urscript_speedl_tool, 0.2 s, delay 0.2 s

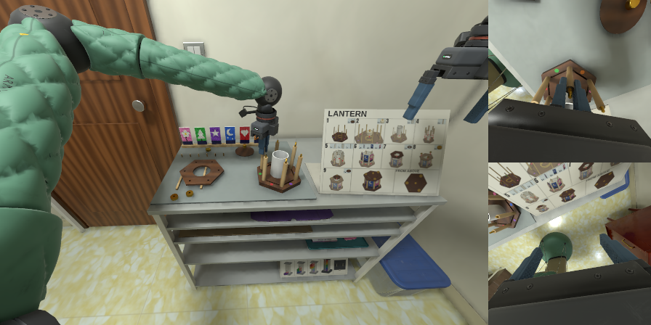R 430 126 348, 0 100 0, 99 0 -16, 110. L 72 328 535, 0 100 0, 61 0 79, 13. Base. Camera 446, 0 59 81, 100 0 0

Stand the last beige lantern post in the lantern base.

speedl(in_tool([0.000, 0.000, 0.000, 0.00, 0.00, 0.00]), a=5) # right
rq_move(0) # right
speedl(in_tool([0.000, 0.000, 0.000, 0.01, 0.01, 0.00]), a=5) # left
rq_move(189) # left
set_base([0.000, 0.000, 0.00])
